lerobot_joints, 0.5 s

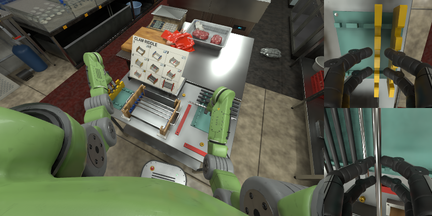R joints -2 -8 39 84 134 120 -27, 543 -203 102, 29 -7 -95, -92 23 -30, 6, tips 18 -11 145, 18 11 145, -18 11 145, -18 -11 145. L joints 34 35 21 43 138 122 0, 553 511 100, 1 0 -100, 24 97 0, 17, tips 18 17 146, 18 -17 147, -18 -17 147, -18 17 146. Torso joints 763. Base. Head 13 60. Camera 99 17 785, 49 11 -87, 23 -97 0
{"right_j1.pos": -1.7, "right_j2.pos": -7.9, "right_j3.pos": 38.8, "right_j4.pos": 83.7, "right_j5.pos": 134.2, "right_j6.pos": 120.4, "right_j7.pos": -26.7, "right_grip.pos": 4, "right_thumb_x.pos": 18.4, "right_thumb_y.pos": -10.6, "right_thumb_z.pos": 145.3, "right_index_x.pos": 18.4, "right_index_y.pos": 11.0, "right_index_z.pos": 145.5, "right_middle_x.pos": -18.4, "right_middle_y.pos": 11.0, "right_middle_z.pos": 145.4, "right_ring_x.pos": -18.4, "right_ring_y.pos": -10.6, "right_ring_z.pos": 145.1, "left_j1.pos": 33.6, "left_j2.pos": 34.9, "left_j3.pos": 21.3, "left_j4.pos": 43.0, "left_j5.pos": 137.7, "left_j6.pos": 122.4, "left_j7.pos": 0.3, "left_grip.pos": 14, "left_thumb_x.pos": 18.4, "left_thumb_y.pos": 16.8, "left_thumb_z.pos": 146.3, "left_index_x.pos": 18.4, "left_index_y.pos": -16.6, "left_index_z.pos": 146.7, "left_middle_x.pos": -18.4, "left_middle_y.pos": -16.5, "left_middle_z.pos": 146.6, "left_ring_x.pos": -18.4, "left_ring_y.pos": 17.0, "left_ring_z.pos": 146.2, "t1.pos": 762.6, "forward.pos": 0.0, "left.pos": 0.0, "turn_left.pos": 0.0, "pan.pos": 13.1, "tilt.pos": 59.9}

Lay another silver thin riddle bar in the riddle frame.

{"right_j1.pos": -15.9, "right_j2.pos": -6.3, "right_j3.pos": 51.6, "right_j4.pos": 73.8, "right_j5.pos": 116.1, "right_j6.pos": 147.5, "right_j7.pos": -31.6, "right_grip.pos": 0, "right_thumb_x.pos": 18.4, "right_thumb_y.pos": 1.6, "right_thumb_z.pos": 139.6, "right_index_x.pos": 18.4, "right_index_y.pos": -8.8, "right_index_z.pos": 135.7, "right_middle_x.pos": -18.4, "right_middle_y.pos": -7.0, "right_middle_z.pos": 136.4, "right_ring_x.pos": -18.4, "right_ring_y.pos": 7.4, "right_ring_z.pos": 137.1, "left_j1.pos": 33.6, "left_j2.pos": 34.9, "left_j3.pos": 21.3, "left_j4.pos": 43.0, "left_j5.pos": 137.7, "left_j6.pos": 122.4, "left_j7.pos": 0.2, "left_grip.pos": 14, "left_thumb_x.pos": 18.4, "left_thumb_y.pos": 17.1, "left_thumb_z.pos": 146.4, "left_index_x.pos": 18.4, "left_index_y.pos": -16.9, "left_index_z.pos": 146.8, "left_middle_x.pos": -18.4, "left_middle_y.pos": -16.9, "left_middle_z.pos": 146.7, "left_ring_x.pos": -18.4, "left_ring_y.pos": 17.2, "left_ring_z.pos": 146.3, "t1.pos": 762.6, "forward.pos": 0.1, "left.pos": 0.0, "turn_left.pos": 0.0, "pan.pos": 13.0, "tilt.pos": 59.7}
